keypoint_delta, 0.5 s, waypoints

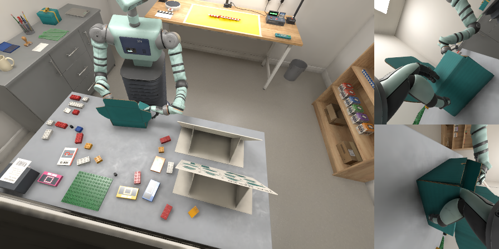R -407 919 681, -12 74 -66, 99 7 -10, 5, tips 11 28 104, 17 46 103, 3 46 104. L -183 859 658, -60 79 -11, 80 60 -8, 49, tips 13 -8 104, 18 -70 105, 3 -71 105. Base. Camera 1741, 6 82 57, 100 -7 0

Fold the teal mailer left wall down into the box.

R498507500505498496495497497t501510497i500495498m500497498 L437493505578517493550551496t500500500i500499500m500499500 B500500500
